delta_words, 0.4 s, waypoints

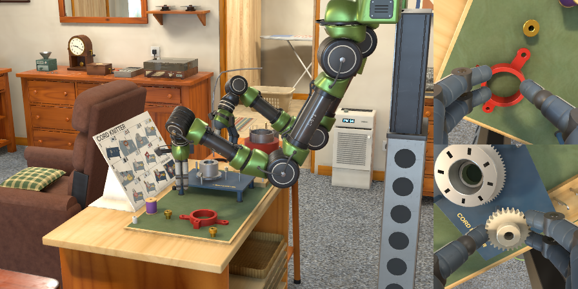R 23 620 2088, 3 100 4, 71 -5 70, 32, tips 0 -24 144, 12 25 146, -12 25 146. L -123 648 1795, 0 100 0, -9 0 100, 27, tips 0 23 145, 12 -22 147, -12 -21 146. Base. Camera 795, 0 28 96, 100 1 0

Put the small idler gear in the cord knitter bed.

R down 58 near 18 ccw 5 close 15t500526490i500476492m500478492 L right 0 open 1t500500500i500500499m500500500 B500500500
